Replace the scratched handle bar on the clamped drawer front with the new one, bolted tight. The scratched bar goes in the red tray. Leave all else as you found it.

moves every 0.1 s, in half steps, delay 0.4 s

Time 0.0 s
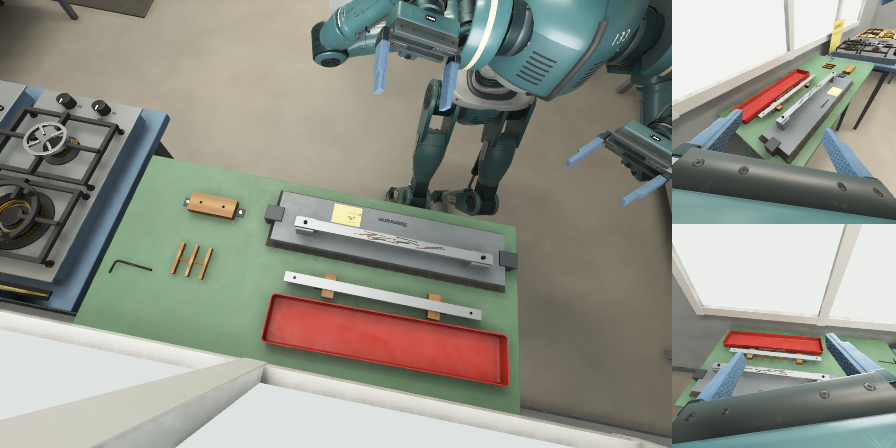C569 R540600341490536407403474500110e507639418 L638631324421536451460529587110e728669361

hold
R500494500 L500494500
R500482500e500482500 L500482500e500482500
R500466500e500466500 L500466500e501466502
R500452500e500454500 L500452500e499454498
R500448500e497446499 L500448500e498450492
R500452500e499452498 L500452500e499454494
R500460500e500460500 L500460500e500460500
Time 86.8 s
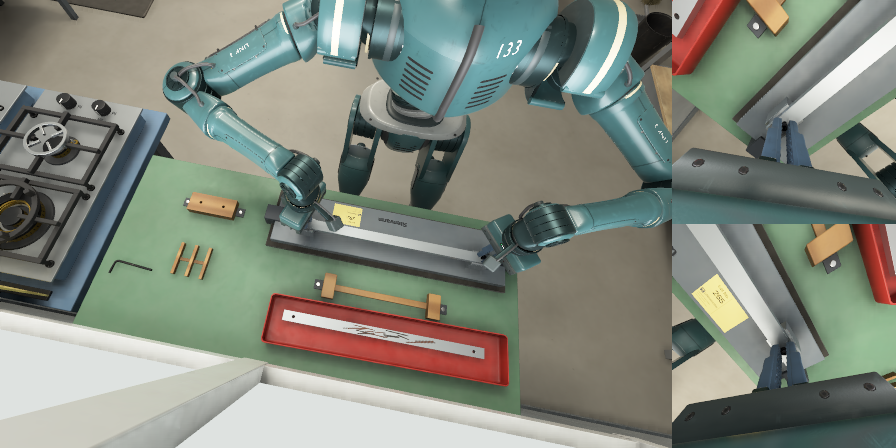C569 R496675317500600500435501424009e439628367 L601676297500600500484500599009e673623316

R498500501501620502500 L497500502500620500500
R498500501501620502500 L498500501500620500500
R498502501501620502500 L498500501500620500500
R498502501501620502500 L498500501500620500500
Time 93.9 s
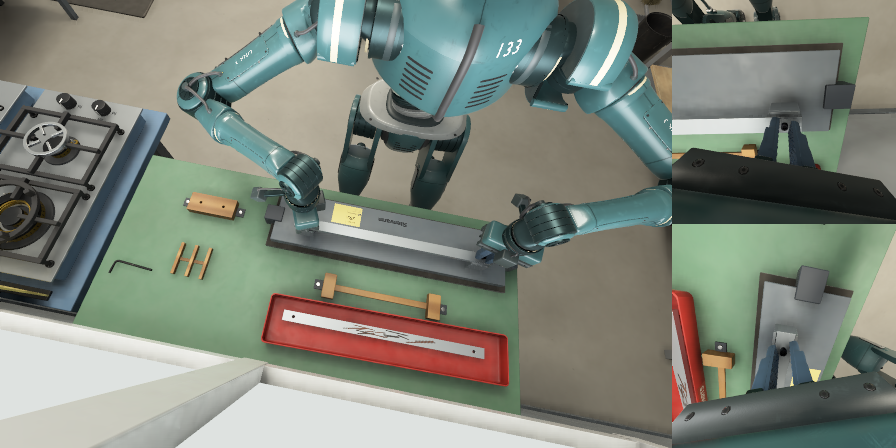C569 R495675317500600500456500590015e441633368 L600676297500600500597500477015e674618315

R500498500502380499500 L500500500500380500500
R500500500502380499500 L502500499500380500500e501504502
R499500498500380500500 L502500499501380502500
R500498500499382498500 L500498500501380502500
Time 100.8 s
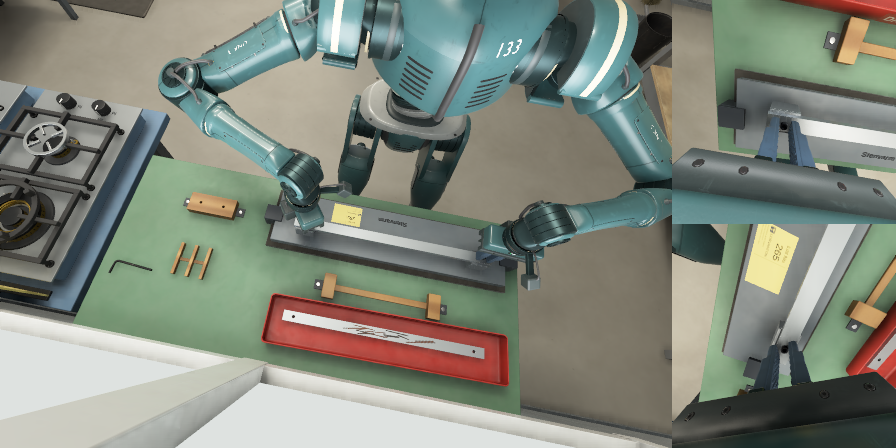C569 R495675317500600500562500421015e438623366 L600676297500600500400500503015e672628318

R500500500500430500500 L500500500501430502500
R500500500500484500500 L500500500500484500500
R500500500500546500500 L500500500500546500500
R500500500500594500500 L500500500500594500500
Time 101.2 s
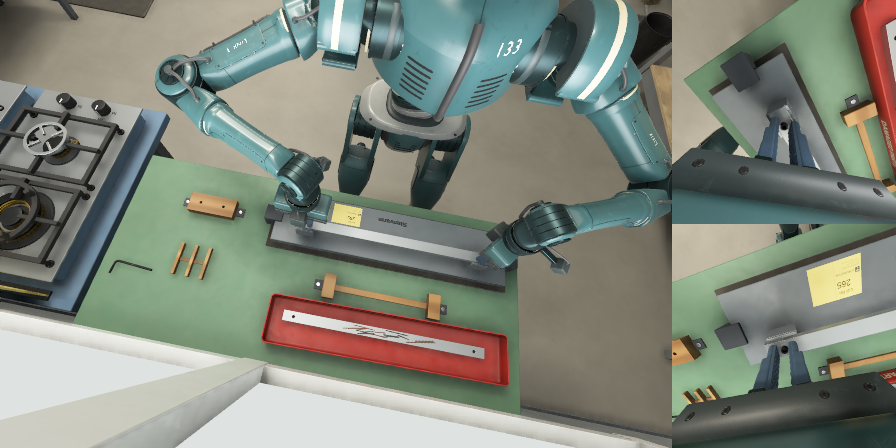C569 R495675317500600500600500497015e438622366 L600676297500600499434500424015e671632319

R497500500500616500500 L500500500499616498500
R497500500500620500500 L500500500499618498500
R497500500501620502500e500502500 L500500500499618498500e504480492
R497500500501622502500 L500500500499620498500
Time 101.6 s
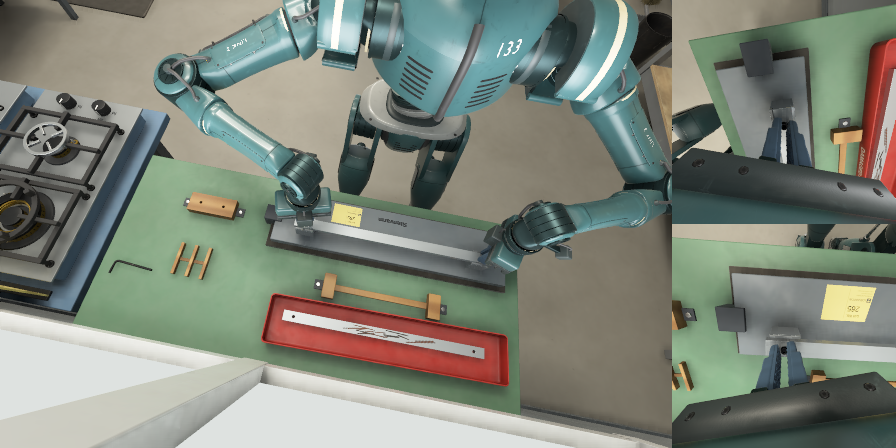C569 R496675317500600500600500494009e438622366 L600676297499600500431500427009e672631319

R497500500501622502500 L500502500499620498500
R497500500500622503500 L498502501499620498500
R496500501500622503500 L498502501500620500500
R496500501500622500500 L498500501500620500500
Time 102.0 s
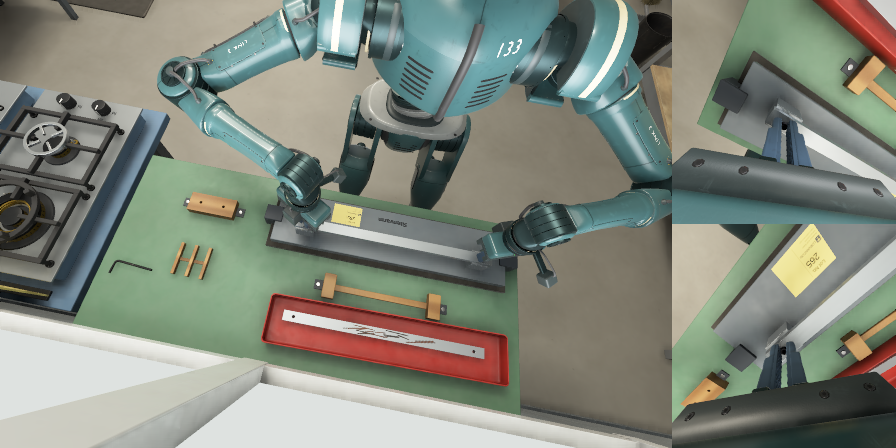C569 R496675317500600500559500419009e438624366 L600676297500600500400500507009e673627318

R496500501500622500500 L498502501500620500500
R496500501501622502500 L498502501499620498500
R496500501501622502500 L498502501499620498500
R497500502501622502500 L498502501500620500500e501482494
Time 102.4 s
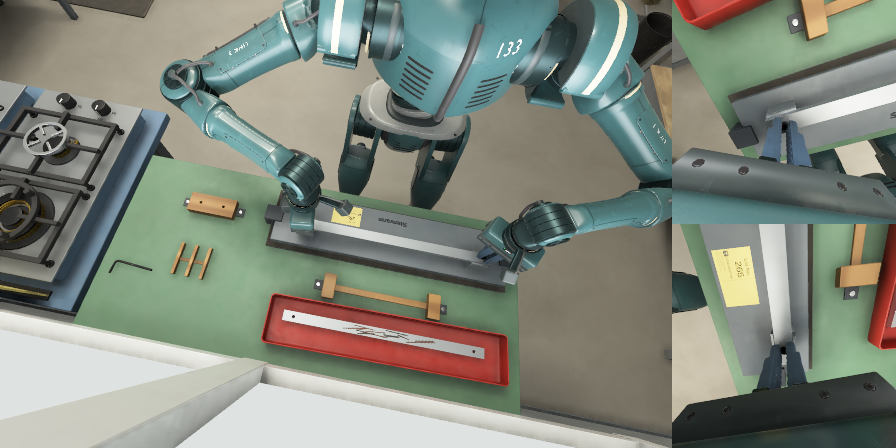C569 R496675317500600500474500403009e439626367 L600676297500600500443500582009e673625317

R497502502501622502500 L498502501500620500500
R497502502501622502500 L498502501500620500500
R497502502501622502500 L498502501500620500500
R497502502501622502500 L498502501499620498500
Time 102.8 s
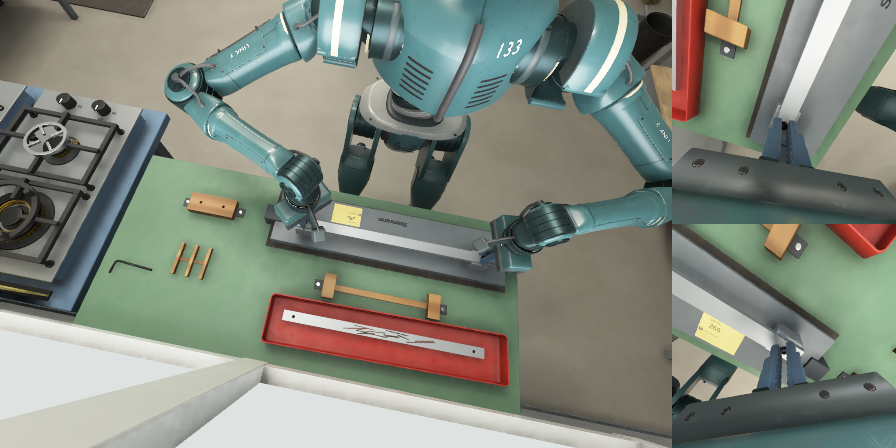C569 R496675317501600500409501460009e440629367 L600676297500600500528500596009e673622316

R497502502501622502500 L498502501499620498500
R497502502503622500500 L498502501499620498500
R498502501503622500500 L498502501500620500500
R498502501501614502500 L498502501500612500500
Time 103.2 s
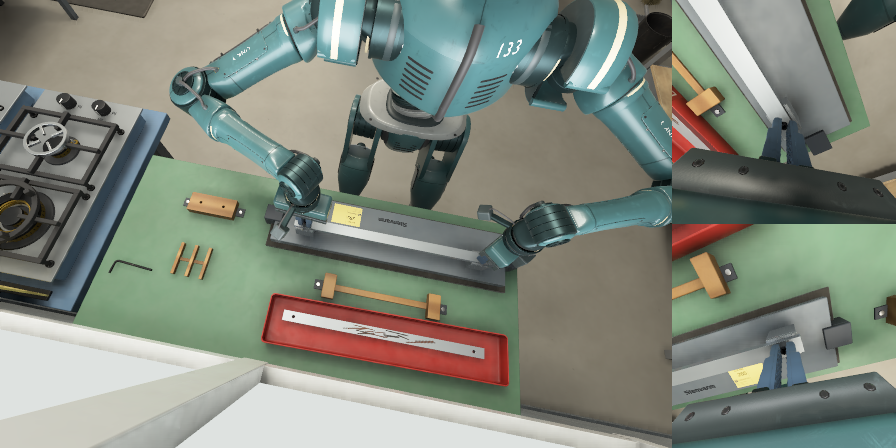C569 R496675317501600499411501546009e441632368 L600676296500600500592500539009e674619315

R498502501501572502500 L498502501500572500500
hold
hold
hold
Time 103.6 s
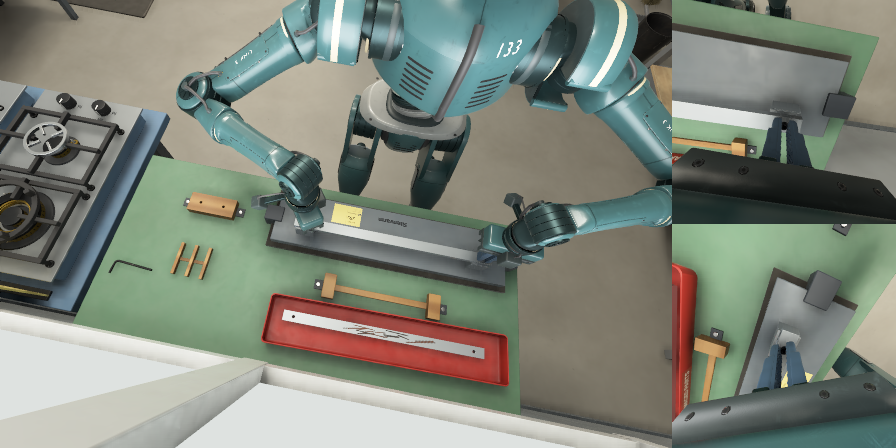C569 R495675317500600500480500598009e443636368 L600676296500600500588500453009e674618315

R498502501500452500510 L498502501500452500510
R498502501500404500506 L498502501502402499506e499502498
R500500500500382500500 L498500501503382500500
R500500500500382500500 L500500500501382502500
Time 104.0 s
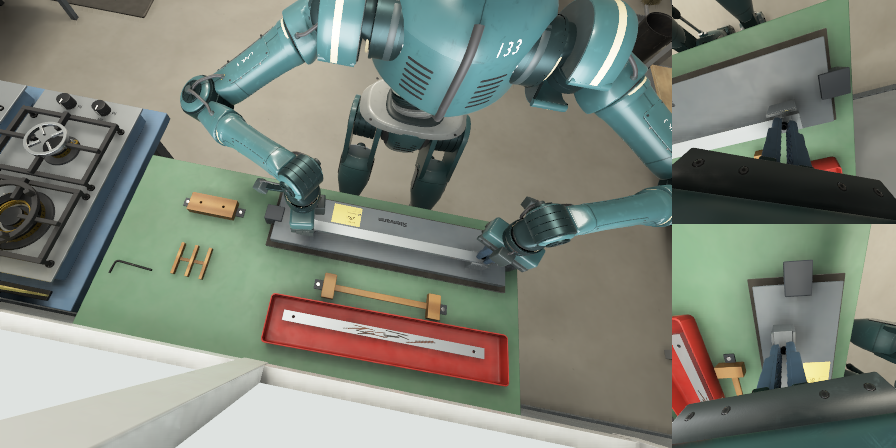C569 R495675317500600500501500600009e443637369 L600676296500600500576500436009e674617315

R500498500500382500500 L502500499500382500500
R500498500500382500500 L500500500500382500500
R500500500500382500500 L500498500500382500500
R502500499502382499500 L500500500501382502500
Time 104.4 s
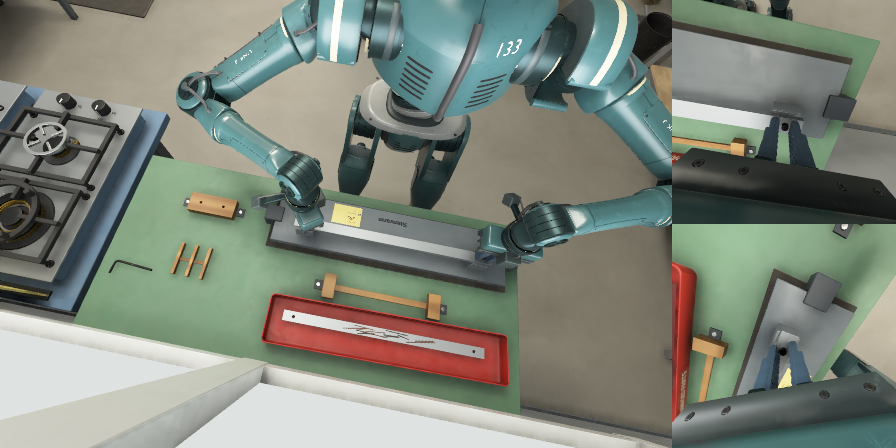C569 R495675317500600500438500579015e441633368 L600676297500600500600500497015e673619315

R502498499502382499500 L500500500501382502500
R500500500499382498500 L500500500500382500500
R500500500499382498500 L500500500500382500500
R500500500500382500500 L500500500501382502500
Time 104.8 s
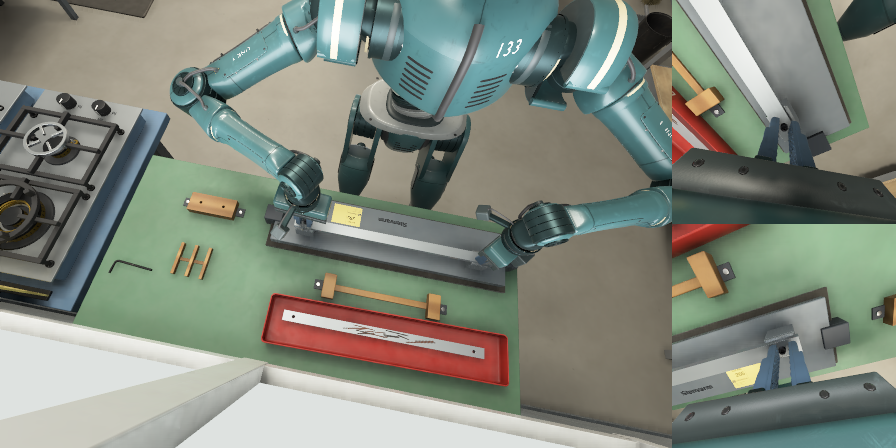C569 R495675317500600500400500503015e440630367 L600676297500600500566500575015e673621316

R499498498500382500500 L502500499501382502500e500506503
R500500500500384500500 L500500500500382500500
R500500500500382500500 L500500500500382500500
R500500500500382500500 L500500500500384500500
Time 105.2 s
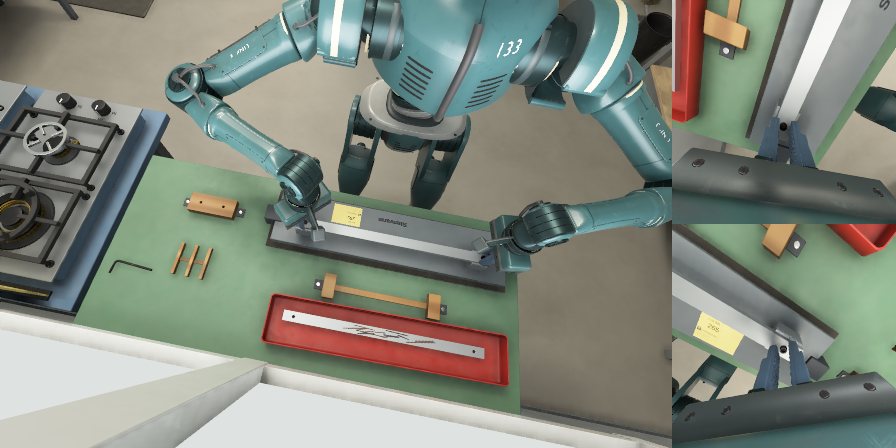C569 R495675317500600500434500425015e439627367 L600676297500600500484500599015e673624317

R500500500500382500500 L500500500501382502500
R500500500502382499500 L500500500501382502500
R500500500502382499500 L500500500500382500500
R500500500500390500485 L500500500500390500485
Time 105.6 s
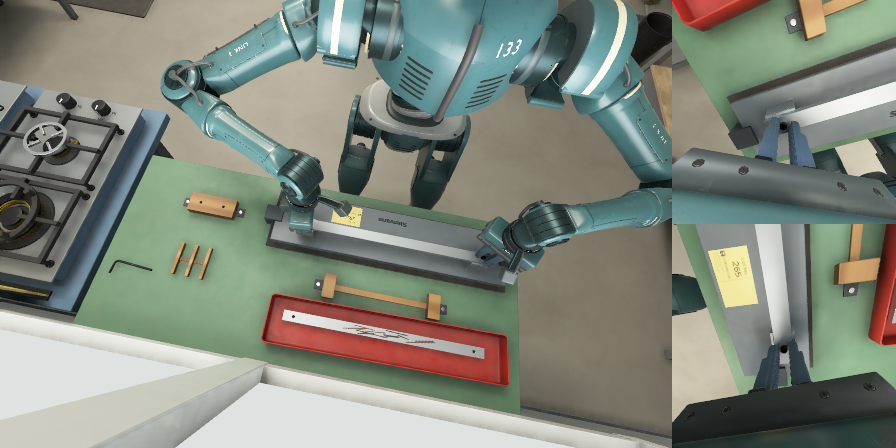C569 R495675317500600500516500401015e438625366 L600676297500600500414500551015e673626317

R500500500500432500500e498488497 L500500500500432500500
R498500501500484500500 L500500500500484500500
R498500501500546500500 L500500500500544500500
R498500501501592502500 L500500500500592500500
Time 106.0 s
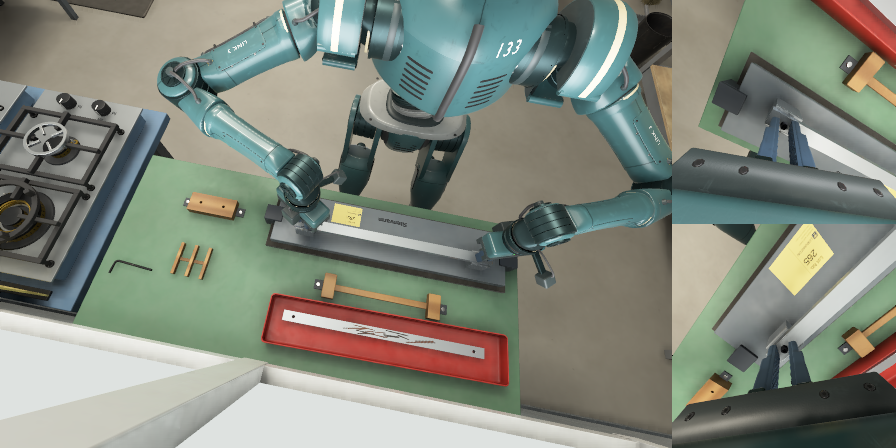C569 R495675317500600500586500448014e438623366 L600676297500600500406500467015e672630318

R498500501501612502500 L500500500499612498500e505480494
R498500501500618500500 L498500501499618498500
R498500501500618500500 L498500501499618498500
R498500501500618500500 L498500501500618500500
